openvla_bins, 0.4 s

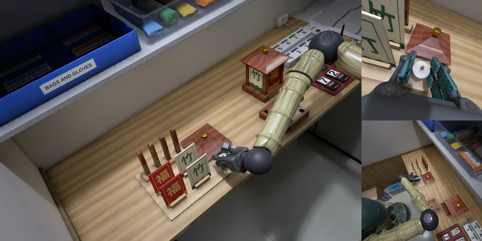R 159 141 1139, -36 6 93, 77 -54 33, 36. Camera 1901, -17 -69 -71

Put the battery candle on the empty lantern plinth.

171 82 138 123 106 105 61
